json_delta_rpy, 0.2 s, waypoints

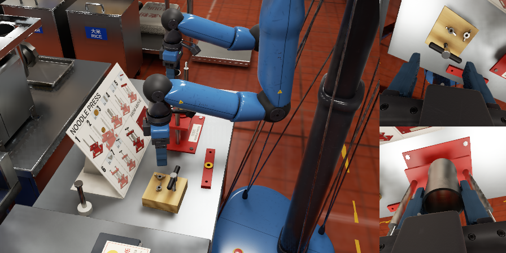R 448 -5 965, 1 -1 -100, 18 -98 1, 53. L 314 351 946, 0 0 -100, 50 -87 0, 69. Base. Camera -82 1051 1698, 31 -71 -63, -91 -41 1

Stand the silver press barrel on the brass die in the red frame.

{"right": {"position": {"x": -31.1, "y": 7.3, "z": -7.5}, "rotation": {"roll": 0.4, "pitch": 0.2, "yaw": 1.5}, "grip": 0.46}, "left": {"position": {"x": -0.7, "y": -0.3, "z": 0.4}, "rotation": {"roll": 0.0, "pitch": -0.1, "yaw": 0.0}}, "base": {"forward": 0.0, "left": 0.1, "turn_left": 0.0}}
